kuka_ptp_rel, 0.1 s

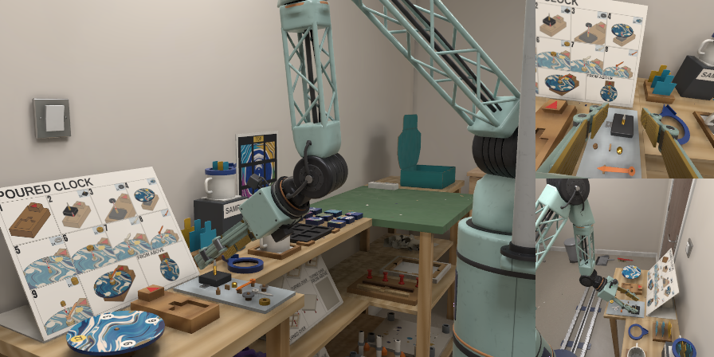R joints -51 44 142 -131 57 6, 601 360 878, 80 -2 -60, -3 -100 0, 80. Torso joints 89. Camera -109 1240 1212, 54 -83 -14, -84 -54 -1

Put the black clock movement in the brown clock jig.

PTP_REL {A1 0.03, A2 0.65, A3 -0.09, A4 -0.29, A5 0.37, A6 0.49}
